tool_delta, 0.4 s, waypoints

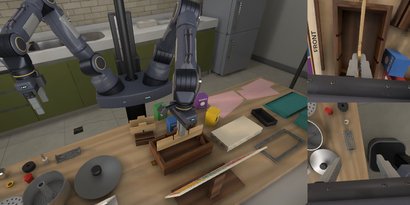R -450 347 509, 0 100 0, -34 1 94, 76. L 73 479 457, -3 100 -2, -42 0 91, 4. Base. Camera 599, -4 58 81, 100 7 0

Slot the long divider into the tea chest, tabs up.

L499500504500499500496
